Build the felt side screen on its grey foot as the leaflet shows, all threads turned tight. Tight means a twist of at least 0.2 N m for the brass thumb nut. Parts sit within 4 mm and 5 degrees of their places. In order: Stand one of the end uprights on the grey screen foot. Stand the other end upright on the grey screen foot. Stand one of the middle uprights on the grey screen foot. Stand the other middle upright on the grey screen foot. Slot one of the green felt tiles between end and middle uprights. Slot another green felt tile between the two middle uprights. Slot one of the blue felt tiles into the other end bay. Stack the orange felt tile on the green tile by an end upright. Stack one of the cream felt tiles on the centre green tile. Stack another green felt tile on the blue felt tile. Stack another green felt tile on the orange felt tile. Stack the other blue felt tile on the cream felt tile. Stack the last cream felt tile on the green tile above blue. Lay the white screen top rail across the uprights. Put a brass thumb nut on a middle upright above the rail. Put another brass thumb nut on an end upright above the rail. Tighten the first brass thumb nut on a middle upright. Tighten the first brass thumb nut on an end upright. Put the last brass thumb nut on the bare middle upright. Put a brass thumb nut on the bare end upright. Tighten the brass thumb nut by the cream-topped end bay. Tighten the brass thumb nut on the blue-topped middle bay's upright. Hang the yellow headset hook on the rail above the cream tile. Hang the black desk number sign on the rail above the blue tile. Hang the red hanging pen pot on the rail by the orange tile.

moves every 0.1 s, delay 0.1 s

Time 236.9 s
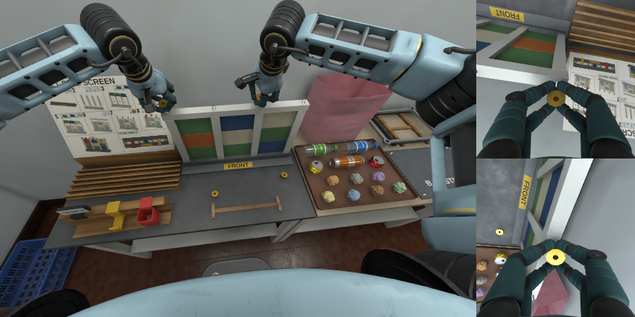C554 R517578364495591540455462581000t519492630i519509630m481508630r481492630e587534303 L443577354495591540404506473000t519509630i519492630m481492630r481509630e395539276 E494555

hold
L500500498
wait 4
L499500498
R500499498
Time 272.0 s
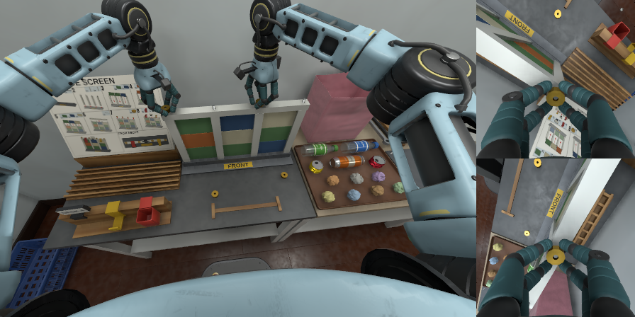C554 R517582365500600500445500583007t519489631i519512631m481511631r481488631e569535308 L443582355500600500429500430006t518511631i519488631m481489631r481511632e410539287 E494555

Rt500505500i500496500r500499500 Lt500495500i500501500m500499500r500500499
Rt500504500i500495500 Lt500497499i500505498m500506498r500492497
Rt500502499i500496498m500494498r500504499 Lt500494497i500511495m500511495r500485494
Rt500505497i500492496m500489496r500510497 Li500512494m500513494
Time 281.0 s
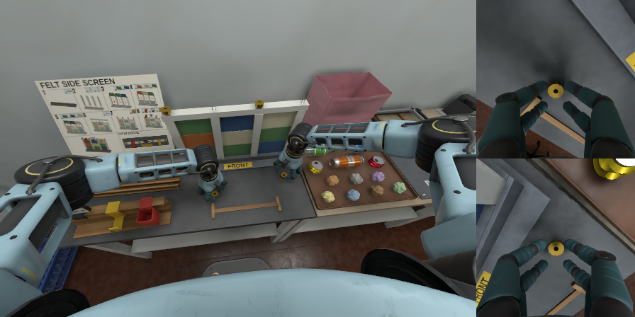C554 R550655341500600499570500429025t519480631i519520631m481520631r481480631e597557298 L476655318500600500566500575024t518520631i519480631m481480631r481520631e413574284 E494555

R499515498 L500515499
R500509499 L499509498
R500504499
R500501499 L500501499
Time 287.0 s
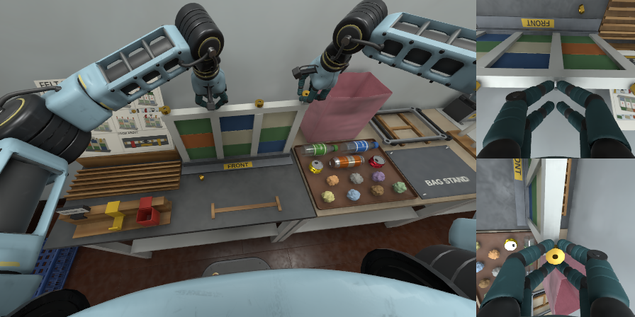C554 R554578368495591541475459588004t519491631i519510630m481507631r481492630e607532288 L480578359495591541401500486002t519509631i519491631m481491631r481509631e422546293 E494555

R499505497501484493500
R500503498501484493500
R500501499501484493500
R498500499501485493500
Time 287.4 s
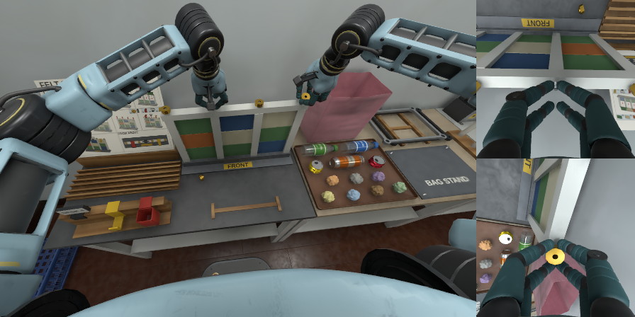C554 R554580368494591541456461581003t519491630i519510630m481507631r481492630e608533288 L480578359495591541401500486002t519509631i519491631m481491631r481509631e422546293 E494555

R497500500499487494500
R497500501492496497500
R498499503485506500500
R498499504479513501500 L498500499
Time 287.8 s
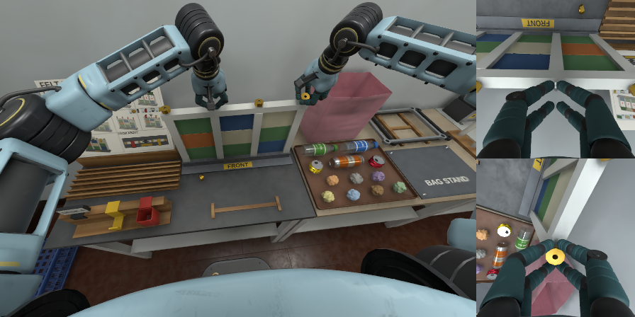C554 R553580369496594534449469580003t518491630i519510630m481507631r481492630e604532291 L480578359495591541401500486002t519509631i519491631m481491631r481509631e422546293 E494555

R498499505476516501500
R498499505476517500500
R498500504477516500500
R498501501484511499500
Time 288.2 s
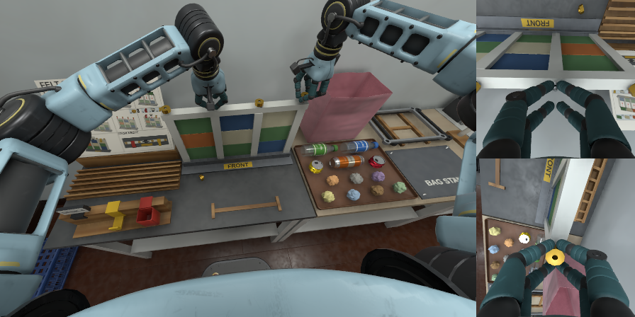C554 R554580370499600508465492593001t518492630i519509630m481507631r481492630e593530299 L480578359495591541401500486002t519509631i519491631m481491631r481509631e423546293 E494555

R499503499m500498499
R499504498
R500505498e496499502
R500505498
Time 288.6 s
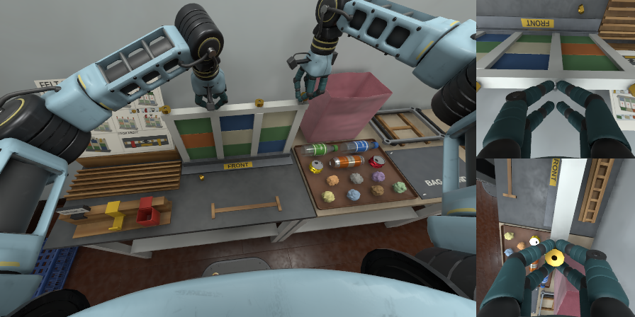C554 R553580370500600500469500595000t518492630i519507629m481507630r481492630e588531301 L480578359495591541401500486002t519509631i519491631m481491631r481509631e422546293 E494555

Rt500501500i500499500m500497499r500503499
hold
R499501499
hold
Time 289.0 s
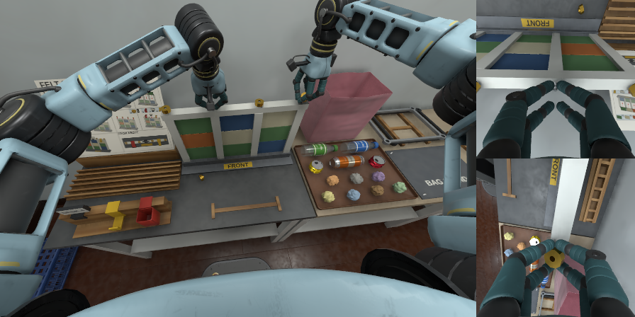C554 R553581370500600500470500595000t519492630i519507629m481507630r481492630e589530301 L480578359495591541401500486002t519509631i519491631m481491631r481509631e422546293 E494555

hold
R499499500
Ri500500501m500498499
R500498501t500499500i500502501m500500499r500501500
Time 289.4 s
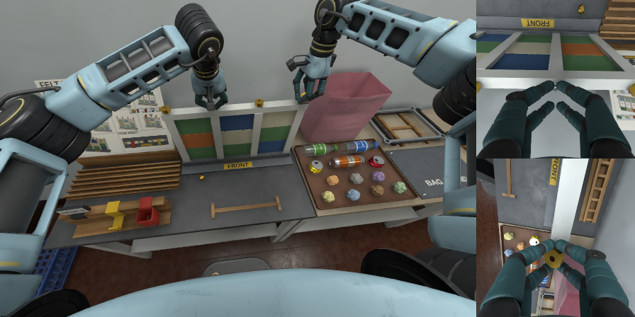C554 R553581370500600500470500595000t519492630i519507630m481507630r481492630e588530301 L480578359495591541401500486002t519509631i519491631m481491631r481509631e422546293 E494555

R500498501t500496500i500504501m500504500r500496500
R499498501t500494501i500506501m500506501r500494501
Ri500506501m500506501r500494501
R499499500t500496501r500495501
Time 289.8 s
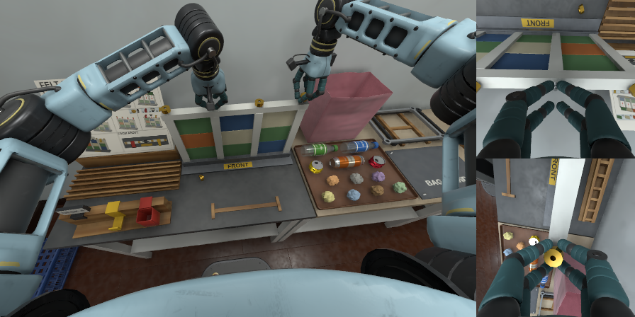C554 R553581371500600500470500595009t519487631i519512631m481512631r481488631e587530301 L480578359495591541401500486002t519509631i519491631m481491631r481509631e422546293 E494555

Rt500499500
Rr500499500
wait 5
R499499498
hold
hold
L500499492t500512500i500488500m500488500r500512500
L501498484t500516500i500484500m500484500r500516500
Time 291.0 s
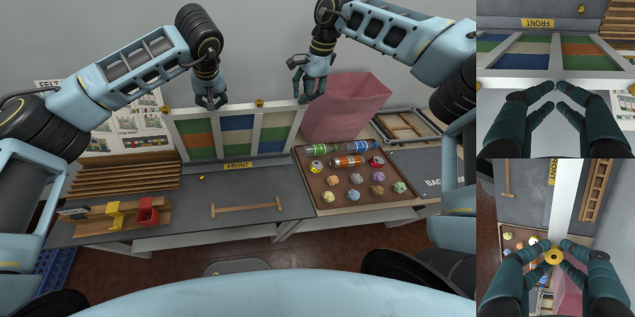C554 R553581371500600500470500595012t519486631i519514631m481514631r481486631e587530302 L480578359495591541401500486002t519509631i519491631m481491631r481509631e422546293 E494555

L501498470499499500500
L501500458497498499500
L496511454492495498500
L490523456487491497500
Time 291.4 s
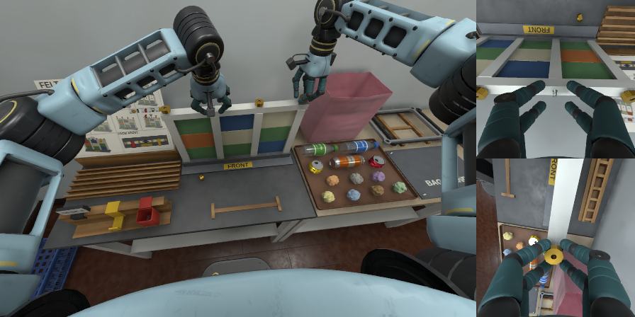C554 R553581371500600500470500595012t519486631i519514631m481514631r481486631e587530302 L480578349495592539401501484033t519525631i519476632m481476632r481524631e418548291 E494555

L484534464483488496500
L481539471482486495500
L480543475481486495500e488534491
L479546478482486495500e494551488
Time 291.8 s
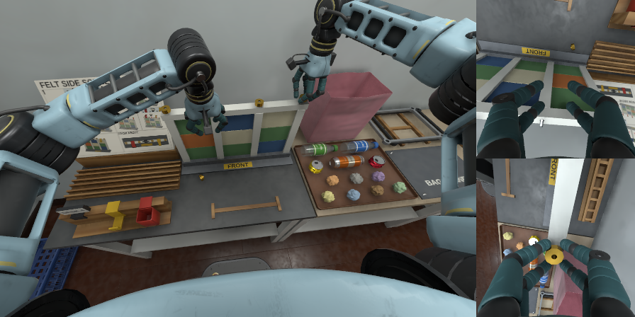C554 R553581371500600500470500595012t519486631i519514631m481514631r481486631e587530302 L476589337496597522404502471034t519525631i519475631m481475632r481525631e413555289 E494555

L479552480483487496500e496555485
L480558484486489496500e494549482
L482563490490492498500
L485566495
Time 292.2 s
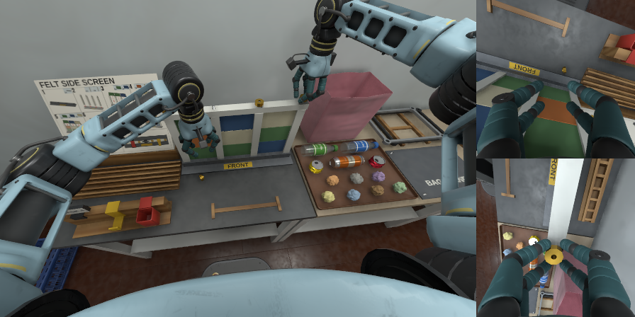C554 R553581371500600500470500595012t519486631i519514631m481514631r481486631e587530302 L470606331499600504409501458034t519525631i519475631m481475632r481525631e411572283 E494555

L486567498497498500500
L488567500
L489563501
L489557501
